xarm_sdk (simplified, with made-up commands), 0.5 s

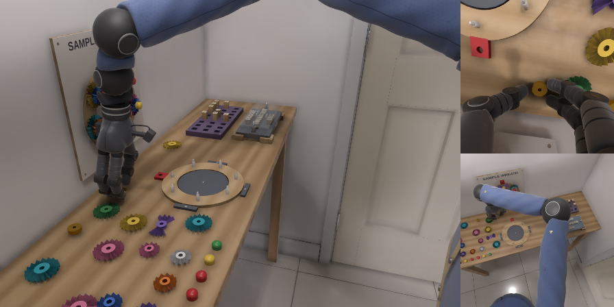R 850 83 30, 10 3 -99, -39 92 -1, 30, tips 0 -27 176, 15 26 178, -15 26 178. Base. Camera 218 540 478, 51 -74 -45, -83 -56 0
arm.set_servo_cartesian([849.8, 83.0, 30.4, -179.2, 5.8, -156.7])
arm.set_gripper_position(167)
arm.move_thumb(0.0, -26.9, 176.5)
arm.move_index(15.2, 25.5, 178.3)
arm.move_middle(-15.2, 25.6, 178.2)
base.move(0.0, 0.0, 0.0)

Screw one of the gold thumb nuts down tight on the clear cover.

arm.set_servo_cartesian([849.7, 83.1, 22.4, -179.2, 5.8, -156.7])
arm.set_gripper_position(78)
arm.move_thumb(0.0, -18.3, 176.4)
arm.move_index(15.2, 17.0, 178.3)
arm.move_middle(-15.2, 16.8, 178.2)
